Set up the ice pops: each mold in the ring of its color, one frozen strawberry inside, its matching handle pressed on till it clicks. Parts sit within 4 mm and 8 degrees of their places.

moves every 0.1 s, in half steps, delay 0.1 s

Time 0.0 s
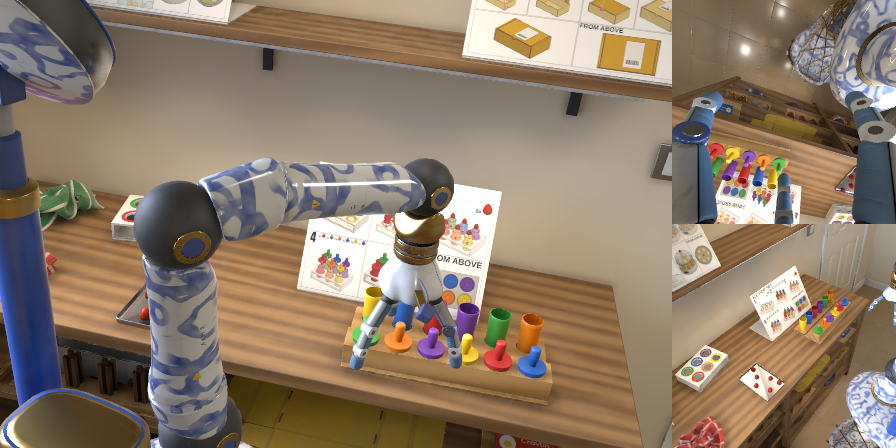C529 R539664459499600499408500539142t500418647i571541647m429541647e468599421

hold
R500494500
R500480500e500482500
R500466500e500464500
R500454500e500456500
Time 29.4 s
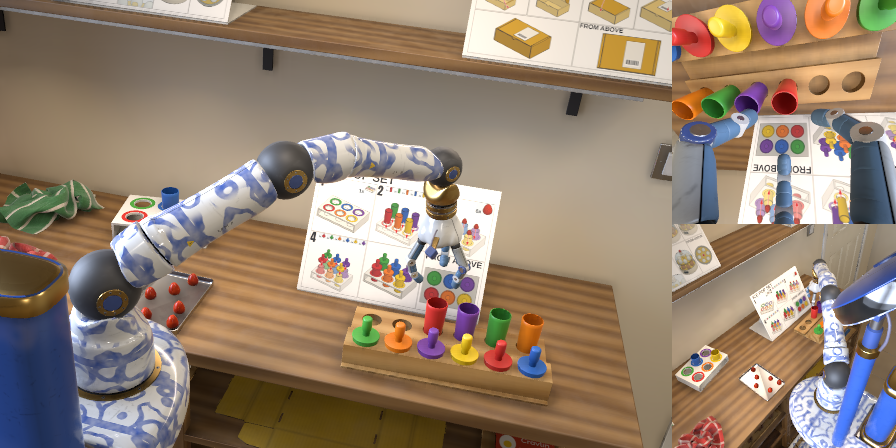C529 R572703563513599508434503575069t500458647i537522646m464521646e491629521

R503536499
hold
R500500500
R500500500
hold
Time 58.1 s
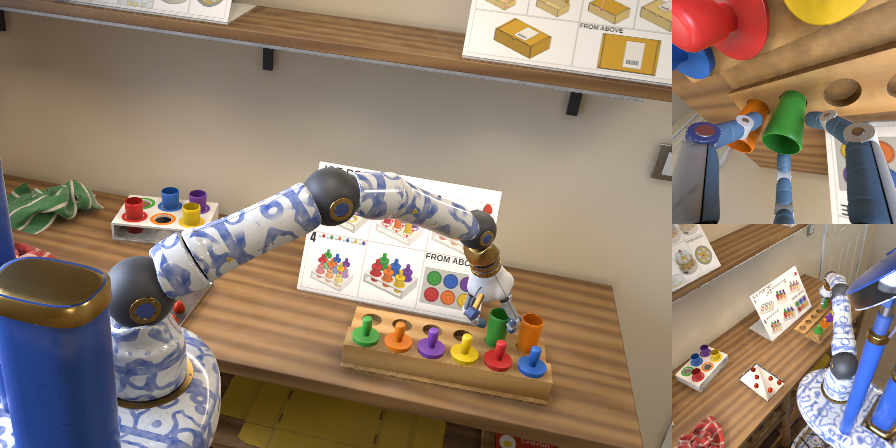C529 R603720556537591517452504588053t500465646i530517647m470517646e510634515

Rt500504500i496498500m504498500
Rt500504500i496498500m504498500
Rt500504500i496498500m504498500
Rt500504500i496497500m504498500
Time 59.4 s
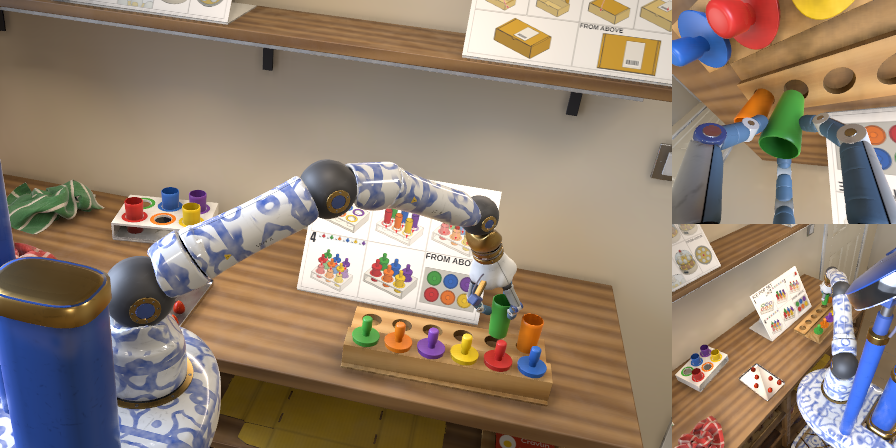C529 R603710556537591517452504588041t500471646i524514646m476514646e508630514

hold
hold
hold
B500504500
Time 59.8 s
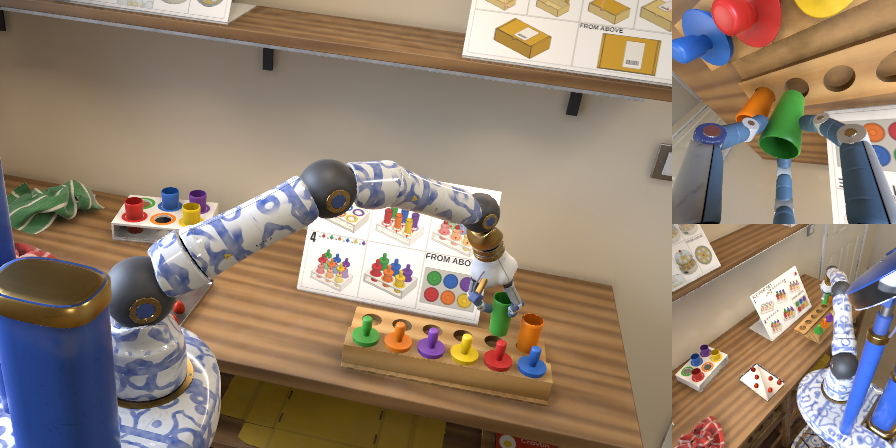C529 R603710556537591517452504588041t500471646i524514646m476514646e508630514

B500514500
B500528500
B500538500
B500541500
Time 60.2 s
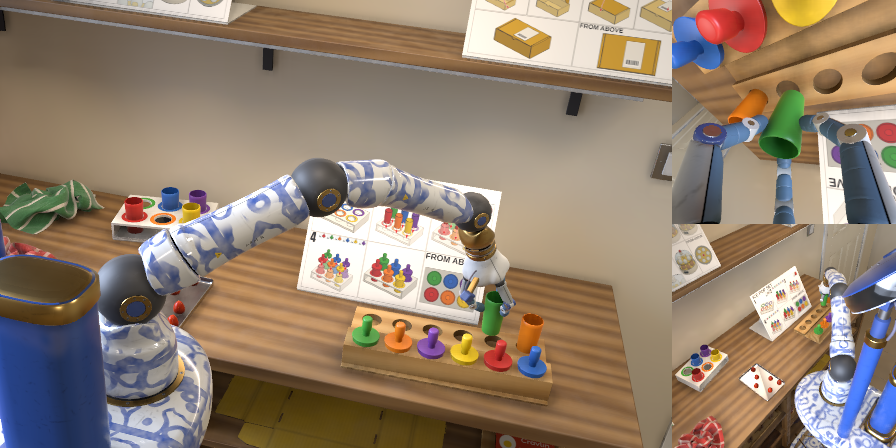C529 R595711558537591517452503588041t500471646i524514646m476514646e498630516

B500536500
B500525499
B500512500
hold
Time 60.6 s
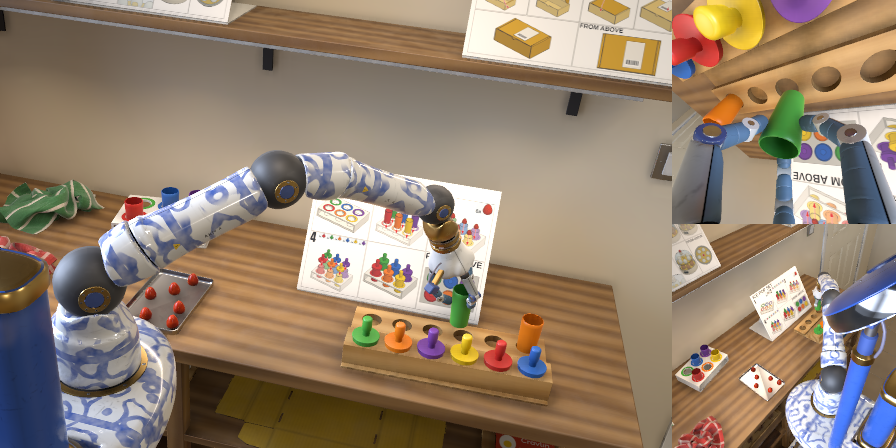C529 R582710561537591517452504588041t500471646i524514646m476514646e487630519

R503502499
hold
hold
hold
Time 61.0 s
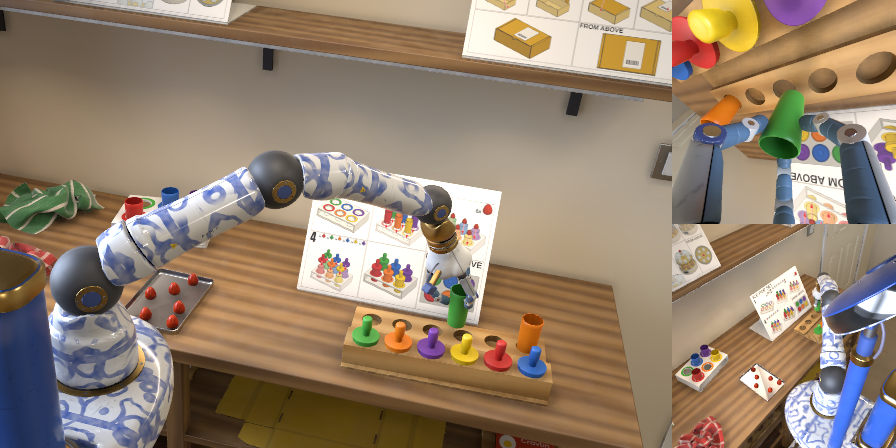C529 R582710561537591517452504588041t500471646i524514646m476514646e487630519

hold
R495472502
R488442506500498500500
R470424517500496500500
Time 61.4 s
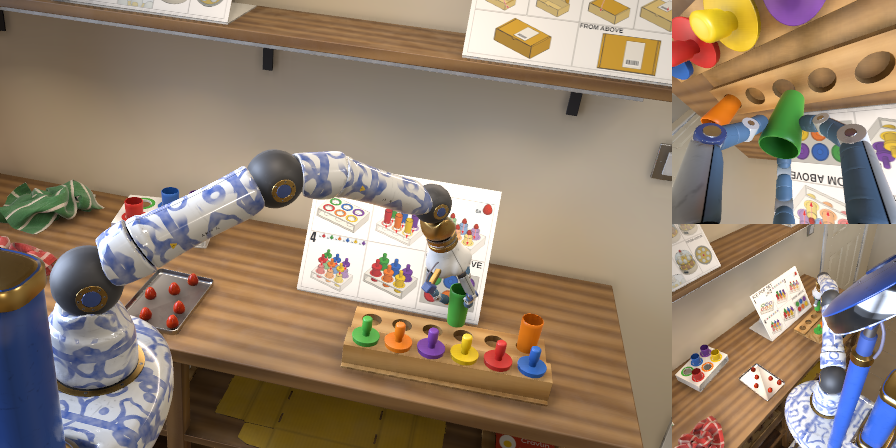C529 R581706561537591517452504588041t500471646i524514646m476514646e485627518

R449422527500494500500
R431432538500494500500
R416448546499492502500
R409466551499492502500
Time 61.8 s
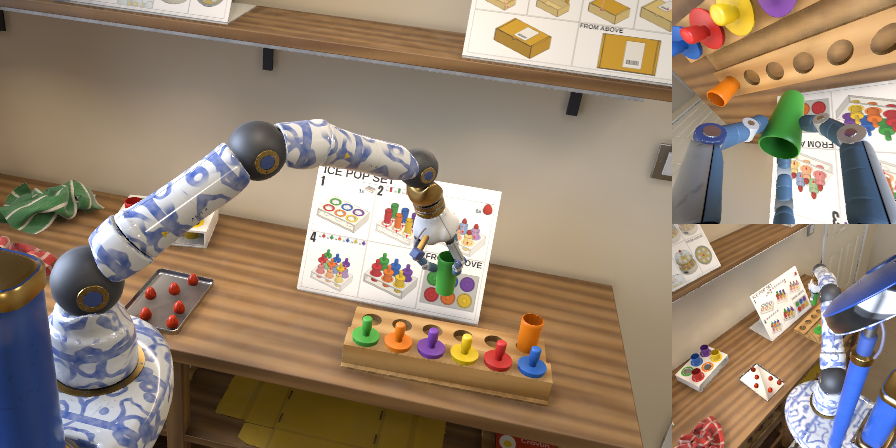C529 R569691568537591519448504585041t500471646i524514646m476514646e474613519

R406480552499492502500
R404490552499492502500i488492495m510492496
R403496553499492502500
R403496553499492502500
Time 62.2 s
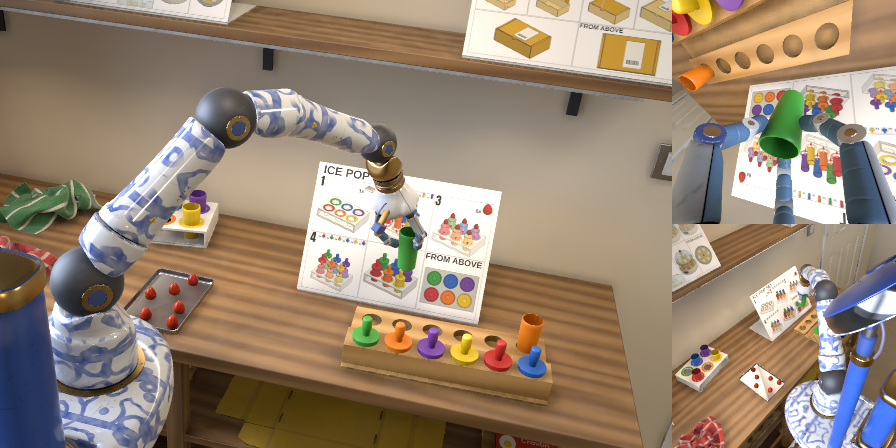C529 R546687581536591521443504582040t500471646i524514646m476514646e462603522

R403496553499490502500
R403498553499490502500
R403498553500490500500
R403498553500490500500
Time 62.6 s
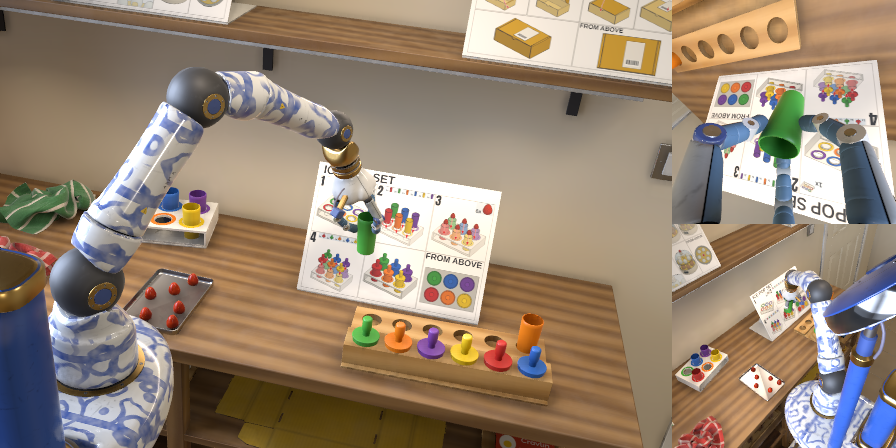C529 R527687592534591523438504578040t500471646i524514646m475513646e451598524

R404496552499490502500
R403496553499490502500
R403498553499490502500
R403496553501490503500
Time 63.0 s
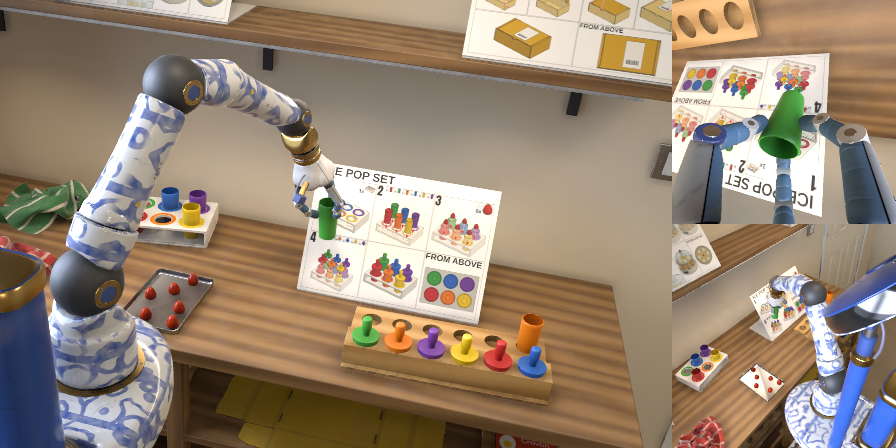C529 R503686605532591525431504572040t500471646i524514646m475513646e442595527

R404496552502490501500
R404498552500488500500
R403498553499488502500
R404498552499490502500t500510497i489491495m511493496
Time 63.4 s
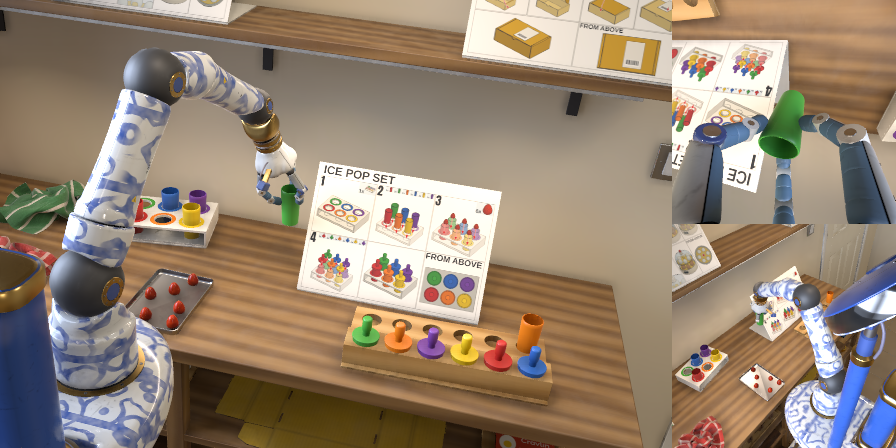C529 R484685616530591528426504567040t500471646i524514646m475513646e434595531

R404496552500490500500
R404496552500490500500
R403498553500490500500
R403498553501490503500
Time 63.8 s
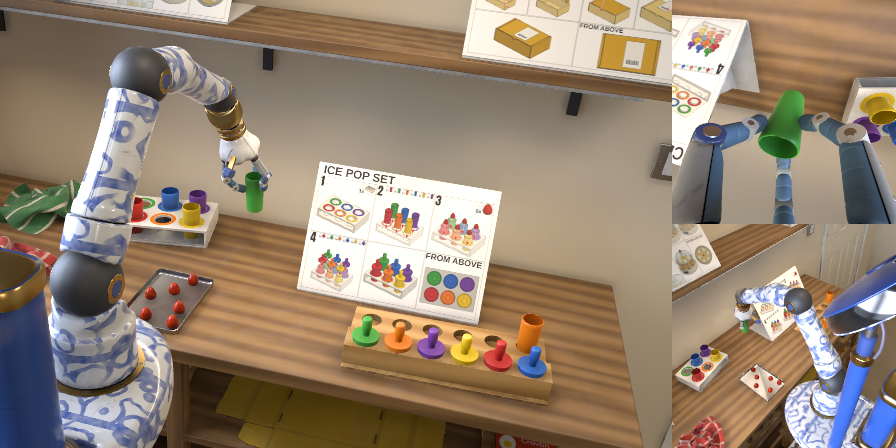C529 R463685628528591529421504562041t500471646i524513646m476513646e428597536

R404496552502490501500
R404496552500490500500
R403496553500490500500
R406498552502490501500
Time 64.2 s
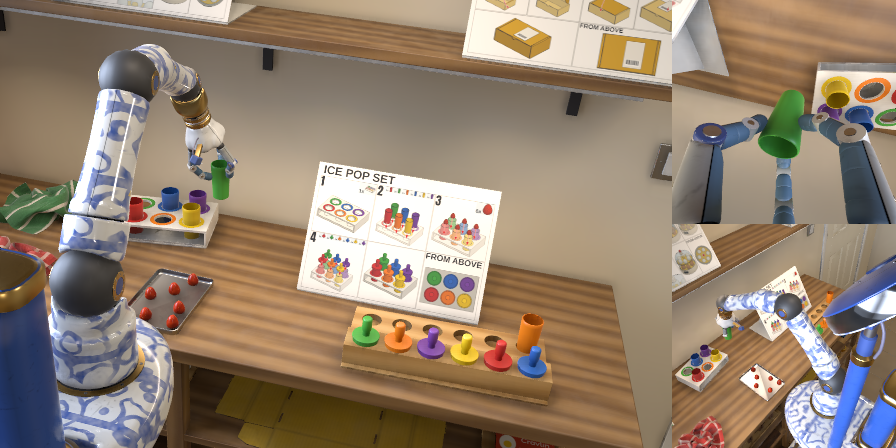C529 R442684640525592531417504555041t500471646i524513646m476513645e421602544

R407498551502490501500
R404498552502492501500
R403500553500492500500
R403504553500492500500
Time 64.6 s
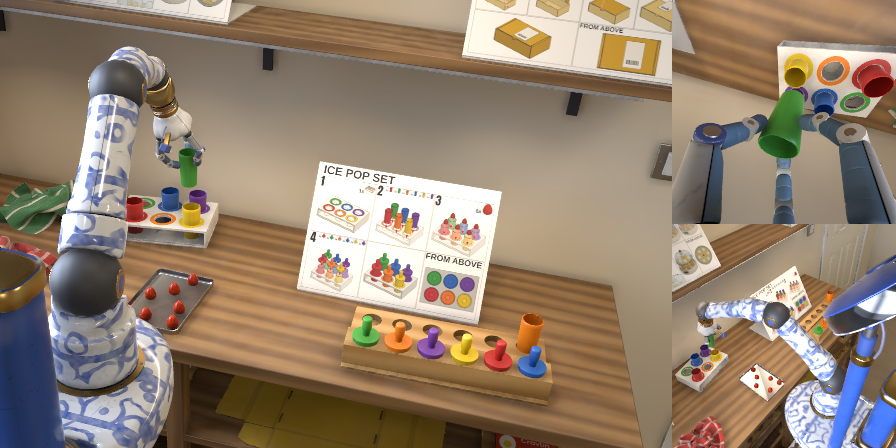C529 R421684652523592533413504550041t500471646i524513646m476513645e413611553

R406510552502492501500t500511496i488493495m510493496
R410520550502492501500
R418534547502494501500
R441546536503494499500
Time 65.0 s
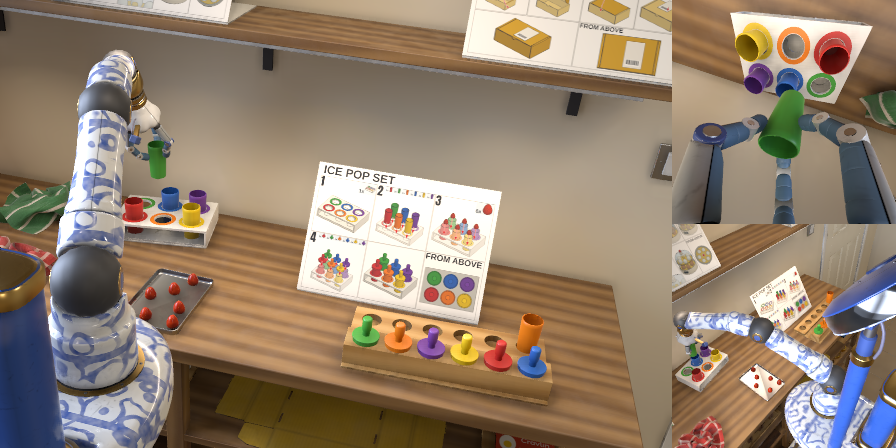C529 R400687663521592534411504545040t500471646i524513646m476513645e403630564

R465550521
R487530509502498501500
R496510503
hold
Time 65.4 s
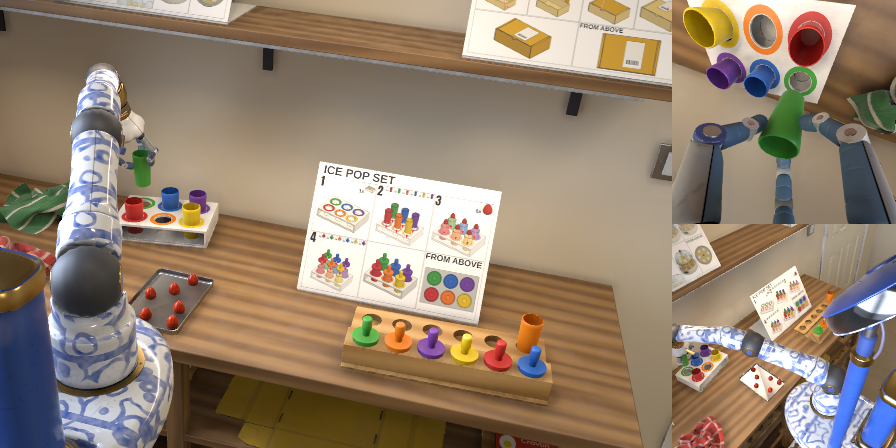C529 R393695667521592535410504543040t500471646i524513646m476513645e400637566

hold
R501526503497500501500
R500556504495500502500
R498568504495500502500
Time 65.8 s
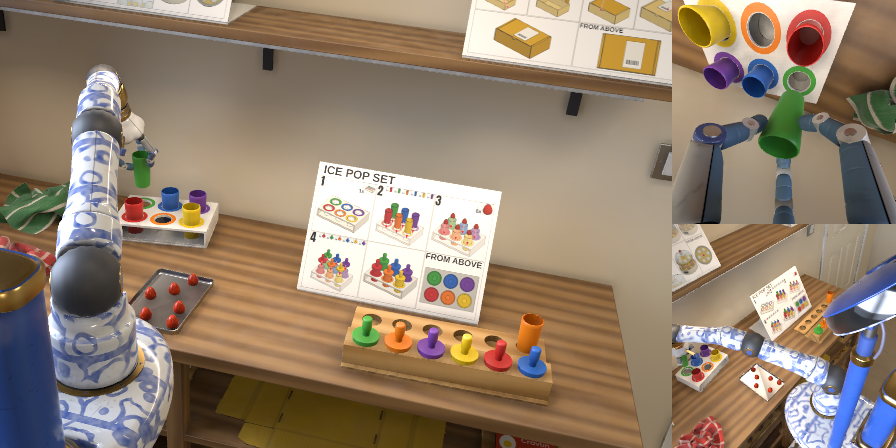C529 R393699667520592533410504543040t500471646i524513646m476513645e400641568

R500566500496500500500
R501562498m509492496
R500558500
R500546500
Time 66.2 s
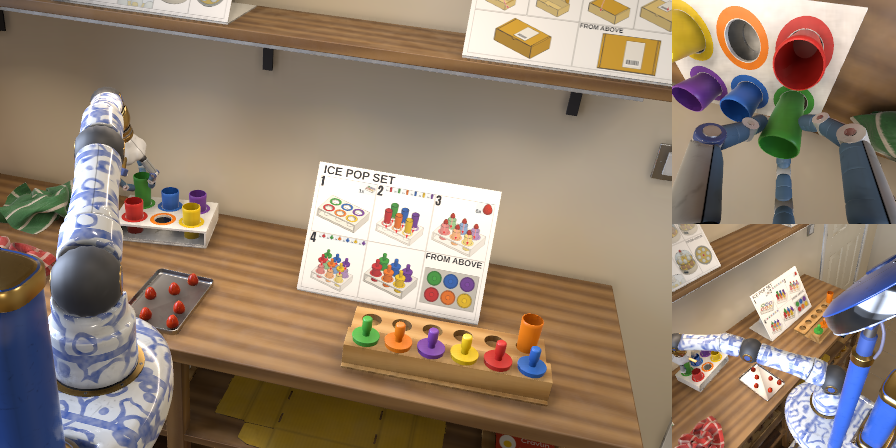C529 R393714668520593531410505543040t500471646i524513646m476513645e399648569

R500532500
R502516501
hold
R503500499
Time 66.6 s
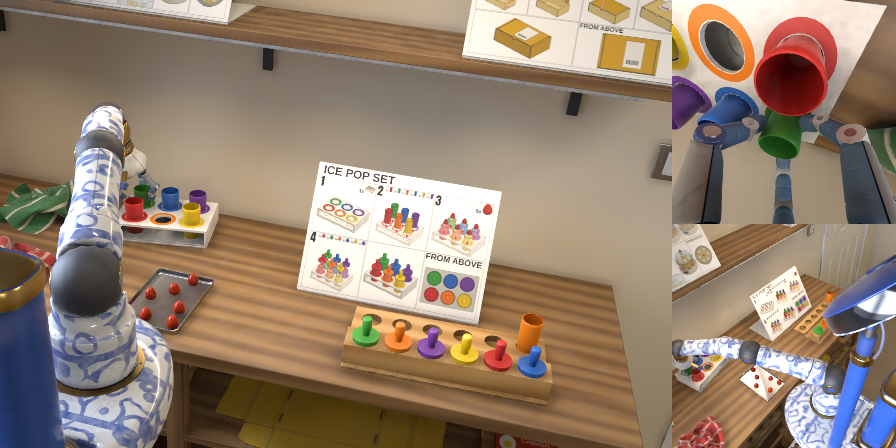C529 R393720668520593531410505543041t500471646i524514646m475513646e399649570

Ri490491495
hold
Rt500508498i492493497m508495498
Rt500503499i497498499m503498499
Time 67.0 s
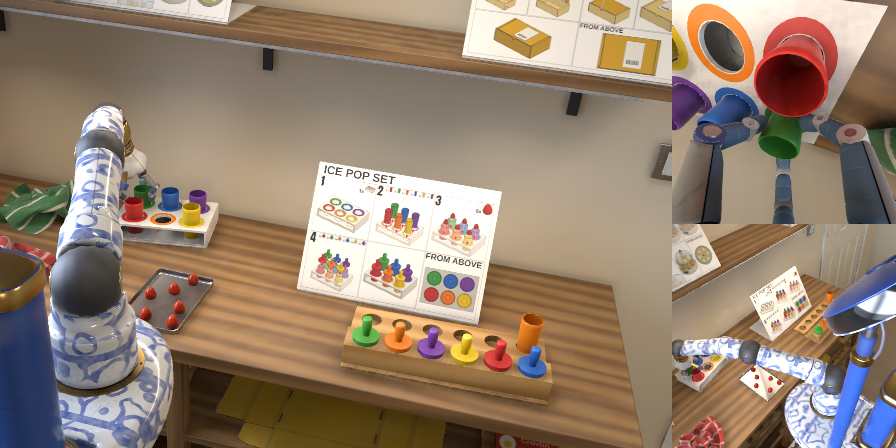C529 R393720668520593531410505542041t500471646i524513646m475513646e399649570

R502502501t500499500i500501500m499500500
Rt500499500i501501500m499500500
Rt500498500i501500500m498500500
Rt500497500i502500500m498501500
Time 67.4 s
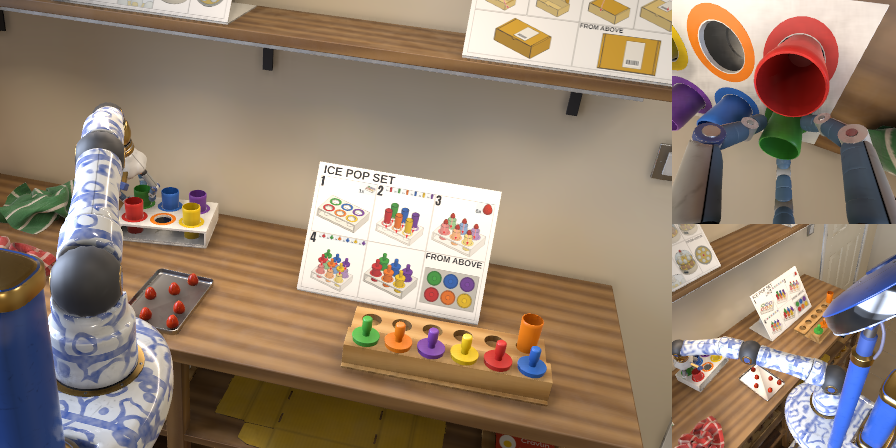C529 R393720668520593531410505543044t500470646i525515646m474514646e399650570

Rt500494500i506503500m495503500
Rt500489500i512506500m491506500
R500494500i511506500
R498472499i506503500
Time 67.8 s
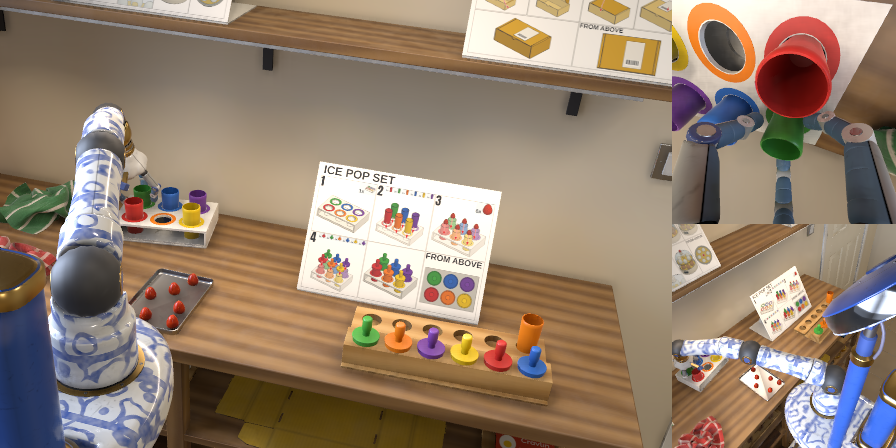C529 R393720668520593531410505543061t500461646i533519646m467518646e399649570

R502450496
R514438489
R531440477
R554452462498500499500
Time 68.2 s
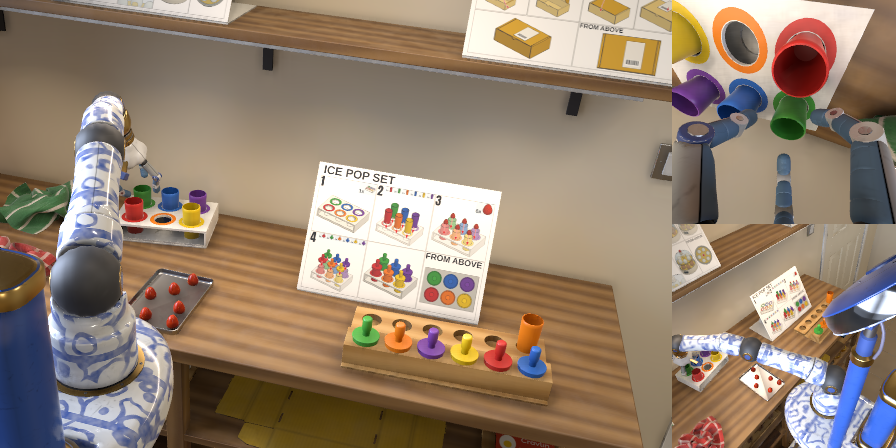C529 R395710666520593531410505543068t500458646i537521646m464520646e402638567

R573470446
R583486438496500498500
R586496437
R585500439496502498500
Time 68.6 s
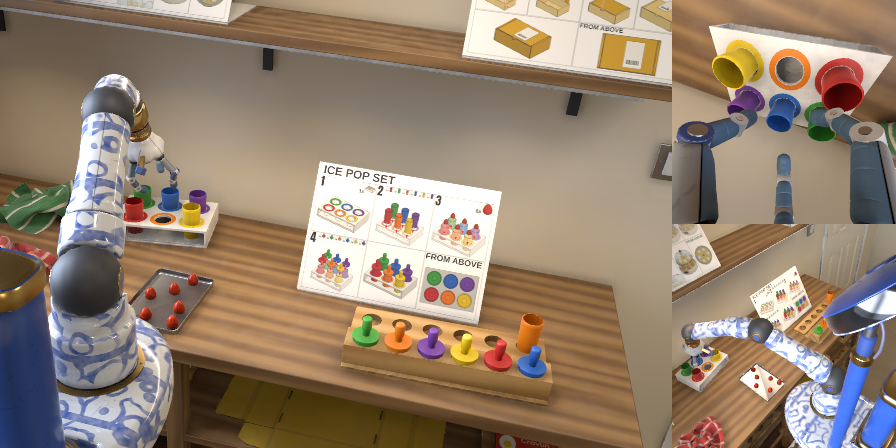C529 R411704654521593531410506542068t500458646i537521646m464521646e411617558

R585500439495502497500
R583500438495502497500
R583500438
R585500439496500498500
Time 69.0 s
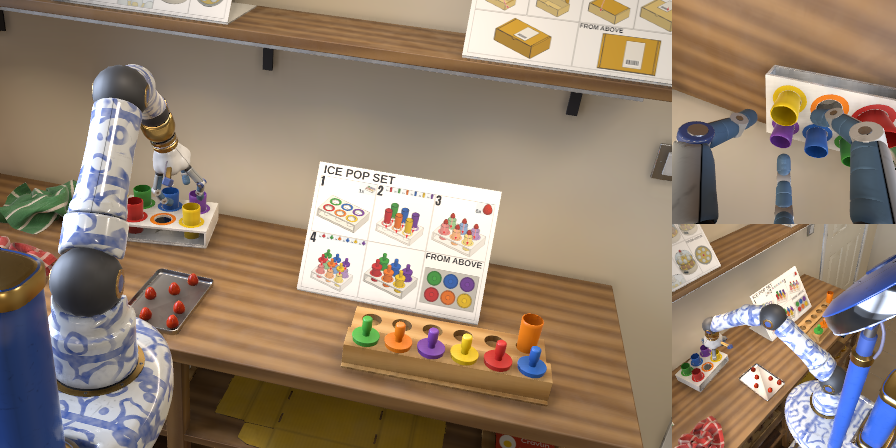C529 R430704640522593529410508543068t500458646i537521646m464521646e419607549

R585500439495500497500
R584500441495502497500
R584500441
R585500439496502498500
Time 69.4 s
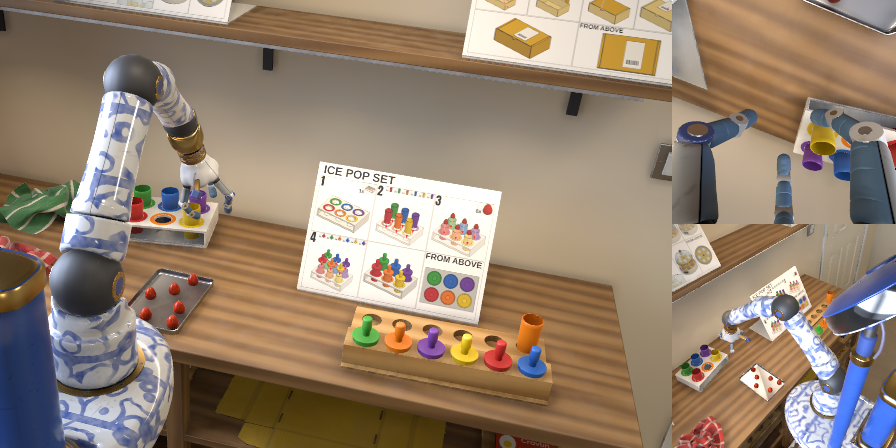C529 R448704626523594526410510543068t500458646i537521646m464521646e427600541

R585500439495502496500
R585500439
R585500439496500498500
R585504439496500498500
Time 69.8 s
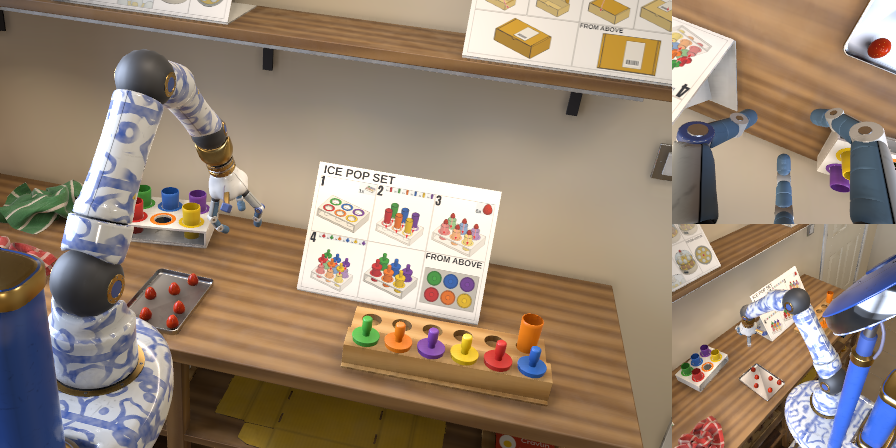C529 R467704613525594524411513544068t500458646i537521646m464521646e434597533

R581508442
R566516454
R546520469498502499500
R523514484
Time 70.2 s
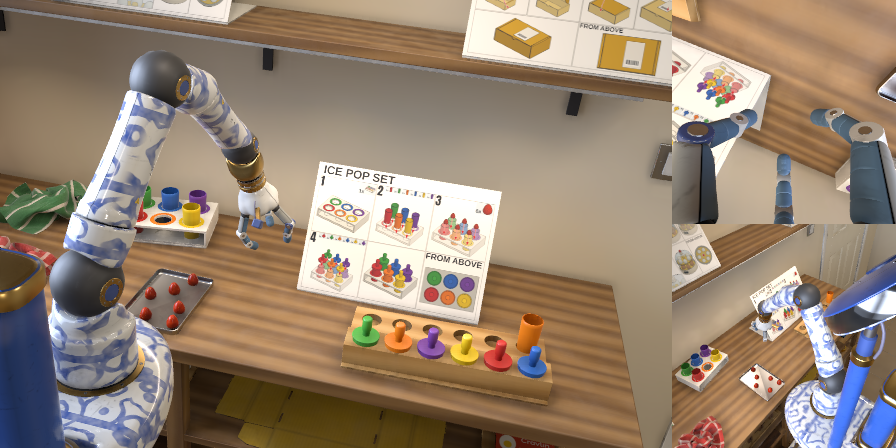C529 R483707601526594523411513544068t500458646i537521646m464521646e441596529

hold
R501500498
hold
hold
B500494500
